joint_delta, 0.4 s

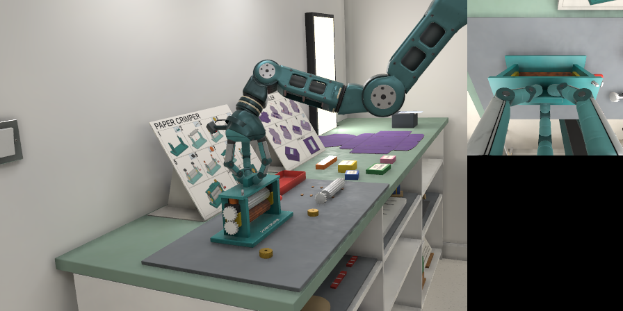R joints 11 31 79 27 -80 138, 594 -51 997, 0 0 -100, -83 -55 0, 15, tips 0 -14 150, 12 7 150, -16 9 152. Torso joints 812. Base. Camera 560 1089 1277, 6 -98 -19, -100 -4 -7

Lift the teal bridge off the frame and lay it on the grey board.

R500501503500497501485t500506498i491494495m514492493
